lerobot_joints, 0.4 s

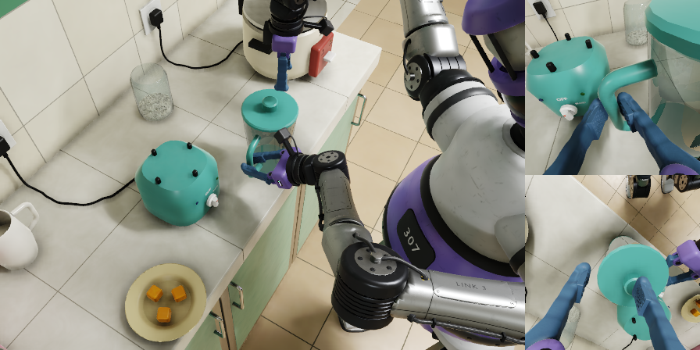R joints 10 120 5 123 -57 86 -128, 328 -398 267, 1 1 -100, 38 93 1, 56. L joints 94 -20 -112 88 -159 57 107, 431 -284 116, 66 -61 -43, -65 -75 7, 15. Torso joints 242. Camera 566 348 948, -15 -58 -80, -97 24 0
{"right_j1.pos": 9.8, "right_j2.pos": 119.9, "right_j3.pos": 4.6, "right_j4.pos": 122.6, "right_j5.pos": -57.0, "right_j6.pos": 85.8, "right_j7.pos": -127.7, "right_grip.pos": 56, "left_j1.pos": 93.9, "left_j2.pos": -19.6, "left_j3.pos": -112.4, "left_j4.pos": 88.1, "left_j5.pos": -159.2, "left_j6.pos": 57.2, "left_j7.pos": 106.9, "left_grip.pos": 15, "t1.pos": 242.1}

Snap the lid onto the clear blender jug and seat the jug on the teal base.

{"right_j1.pos": 39.4, "right_j2.pos": 120.4, "right_j3.pos": -21.8, "right_j4.pos": 126.5, "right_j5.pos": -58.8, "right_j6.pos": 92.4, "right_j7.pos": -136.6, "right_grip.pos": 56, "left_j1.pos": 97.6, "left_j2.pos": -17.3, "left_j3.pos": -108.2, "left_j4.pos": 90.1, "left_j5.pos": -155.1, "left_j6.pos": 56.0, "left_j7.pos": 105.3, "left_grip.pos": 0, "t1.pos": 243.5}
